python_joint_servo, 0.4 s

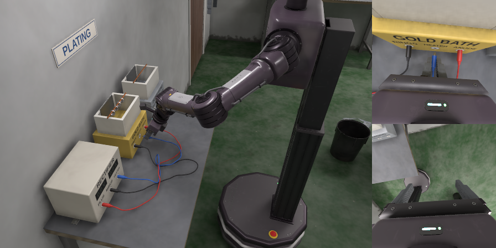R joints -18 140 21 93 -82 46 114, 461 -391 447, 0 0 -100, 0 -100 0, 110. L joints 60 52 -86 91 -41 -36 117, 580 256 56, 50 5 -87, 9 -100 0, 12. Torso joints 806. Base. Camera 80 1158 925, 26 -74 -62, -95 -32 -1
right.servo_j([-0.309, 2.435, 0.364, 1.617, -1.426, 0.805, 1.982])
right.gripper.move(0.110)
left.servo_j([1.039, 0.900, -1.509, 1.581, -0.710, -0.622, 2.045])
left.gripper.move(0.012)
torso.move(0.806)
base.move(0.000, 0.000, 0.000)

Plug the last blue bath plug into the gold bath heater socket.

left.servo_j([1.045, 0.868, -1.498, 1.526, -0.720, -0.608, 2.038])
left.gripper.move(0.000)
